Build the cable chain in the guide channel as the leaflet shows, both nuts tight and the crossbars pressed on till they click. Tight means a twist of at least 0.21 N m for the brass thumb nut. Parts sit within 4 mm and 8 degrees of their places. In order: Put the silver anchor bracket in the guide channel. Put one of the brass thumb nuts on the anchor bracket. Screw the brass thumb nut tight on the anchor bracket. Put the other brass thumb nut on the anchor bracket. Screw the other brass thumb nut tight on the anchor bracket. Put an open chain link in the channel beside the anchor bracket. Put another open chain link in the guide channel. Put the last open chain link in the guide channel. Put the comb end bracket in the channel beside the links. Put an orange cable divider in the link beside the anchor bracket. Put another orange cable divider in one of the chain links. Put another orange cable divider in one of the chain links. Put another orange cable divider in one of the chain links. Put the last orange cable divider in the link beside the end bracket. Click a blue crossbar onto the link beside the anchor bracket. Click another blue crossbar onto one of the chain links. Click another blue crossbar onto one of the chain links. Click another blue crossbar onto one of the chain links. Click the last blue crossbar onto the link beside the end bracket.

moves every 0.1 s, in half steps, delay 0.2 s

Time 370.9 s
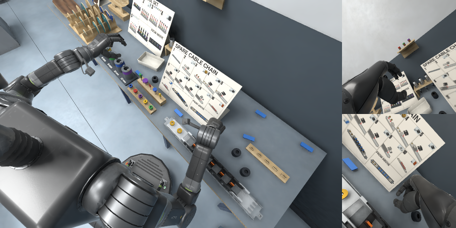C563 R539682320500600499554500584001t515535624i516559625m507542572r490539564l479539559e503676239 L437625398550571550450571449041t515481624i524425625m506426625r490460566l478461559e328639355

Rm500500501r500501501
Rm500500501
R500500500 B500499500
B502491500
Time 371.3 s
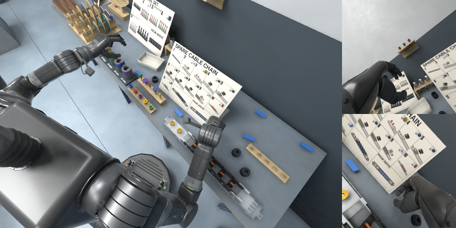C563 R538681320500600500552500585001t515535624i516559625m506543574r490540566l478539560e504676239 L437625398550571550450571450041t515481624i524425625m506426625r490460566l478461559e328639355

B506479500
B510466500
B512456500
B514446500
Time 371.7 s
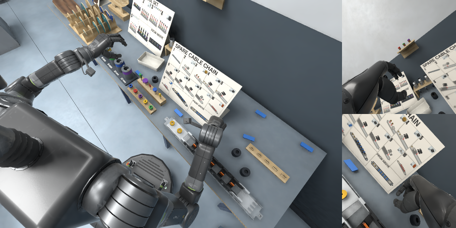C563 R542681319500600500552500585001t515535624i516559625m506543574r490540566l478539560e511676236 L440625396550571550451571449041t515481624i524425625m506426625r490460566l478461559e337640353

B516442500
B517440500
B516442500
B514446500
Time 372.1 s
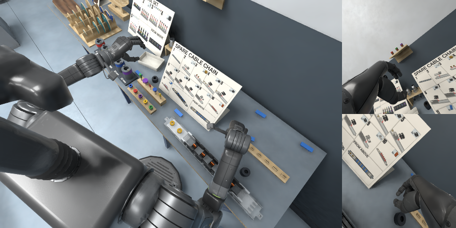C563 R568682313500600500552500585001t515535624i516559625m506543574r490540566l478539560e535676231 L466624390550571550450571450041t515481624i524425625m506426625r490460566l478461559e360640347

B512454499
B510463499
B507474500
B503488500
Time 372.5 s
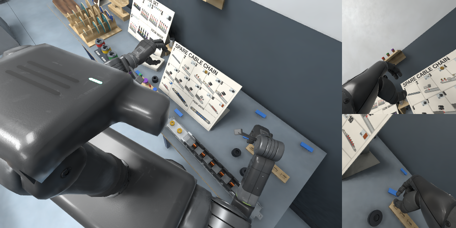C563 R590682307499600500552500585001t515535624i516559625m506543574r490540566l478539560e555676225 L488625385550571550450571450041t515481624i524425625m506426625r490460566l478461559e380639342

hold
hold
hold
hold
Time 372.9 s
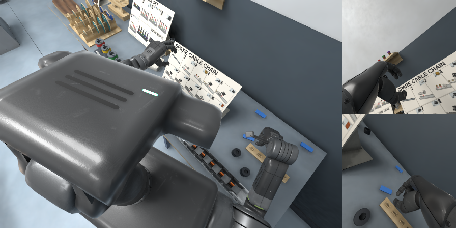C563 R594682306500600500552500585001t515535624i516559625m506543574r490540566l478539560e558676225 L492625384550571550450571449041t515481624i524425625m506426625r490460566l478461559e383639340

hold
hold
hold
hold
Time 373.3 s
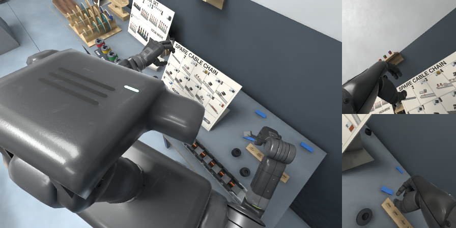C563 R594682306500600500552500585001t515535624i516559625m506543574r490540566l478539560e558676225 L492625384550571550450571450041t515481624i524425625m506426625r490460566l478461559e383639341

R499498504502498499500
R501502510502496499500
R502524531503490497500
R503546549505486496500
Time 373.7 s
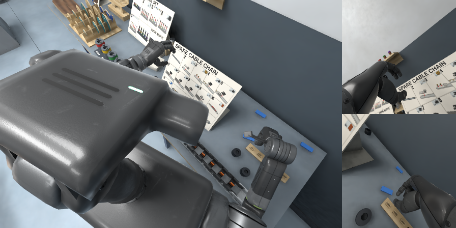C563 R594682307500600501552499586001t515535624i516559625m506543574r490540566l478539560e559676225 L492625384550571550450571450041t515481624i524425625m506426625r490460566l478461559e383639341

R507552554502484499500
R507542548496486501500
R505524528496490501500
R503512510498494501500
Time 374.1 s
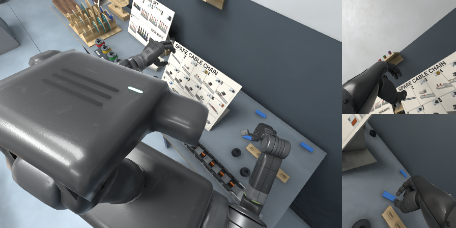C563 R594689315501600502544498590001t515535624i516559625m506543574r490540566l478539560e558676227 L492625384550571550450571450041t515481624i524425625m506426625r490460566l478461559e383639341

hold
hold
hold
R500500500
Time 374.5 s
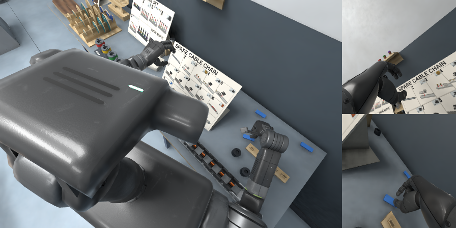C563 R595693319500600500539500592001t515535624i516559625m506543574r490540566l478539560e560675230 L492625384550571550450571450041t515481624i524425625m506426625r490460566l478461559e383639341

Rt500495500i499504500
Rt500489500i499510500
Rt500488500i499511500
hold
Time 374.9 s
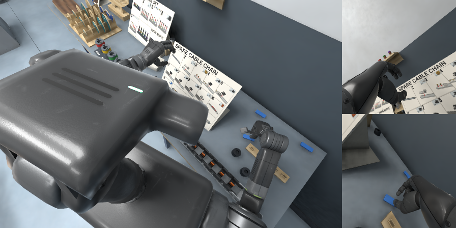C563 R595693319500600500540500592008t515530624i515563625m506543575r490540566l478539560e560675230 L492625384550571550450571450041t515481624i524425625m506426625r490460566l478461559e383639341

hold
hold
hold
R501508498
R502520493500502500500
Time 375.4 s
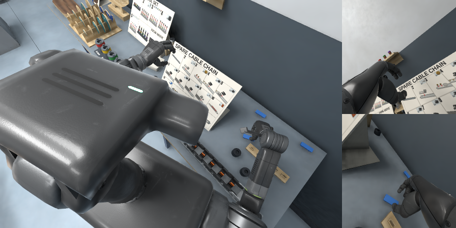C563 R595693319500600500540500592020t515522624i515571625m506543575r490540566l478539560e560675230 L492625384550571550450571450041t515481624i524425625m506426625r490460566l478461559e383639341

R502530493
R501534496
R499534498
R499528498
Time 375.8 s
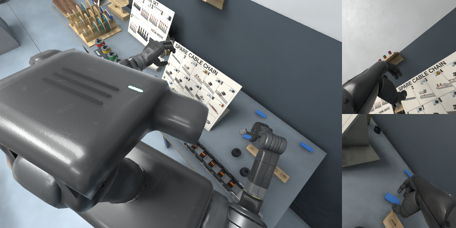C563 R595698318500600500540500591020t515522624i515571625m506543575r490540566l478539560e558676228 L492625384550571550450571450041t515481624i524425625m506426625r490460566l478461559e383639341

R500518500
R500510500
R500504500
hold
